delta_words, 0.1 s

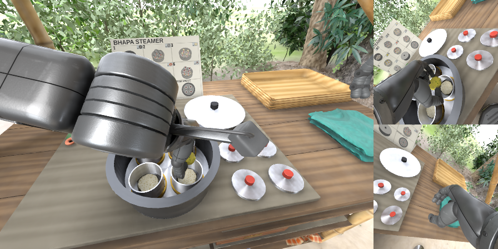R 346 139 243, 0 100 -1, 6 1 100, 33, tips 15 23 124, 23 71 125, 7 71 125, -10 40 66, -21 39 59. L -4 265 201, 0 100 0, -27 0 -96, 19, tips 17 -23 106, 17 -70 107, 6 -44 68, -10 -41 61, -21 -40 55. Base. Camera 381, -1 63 78, 100 1 0

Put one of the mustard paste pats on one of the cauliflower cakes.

R right 0 open 1t500499500i500500500m500500500r500500500l499500500 L down 30 tipaway 0 close 2t500499500i500502500m500500500r500500500l500500500 B500500500
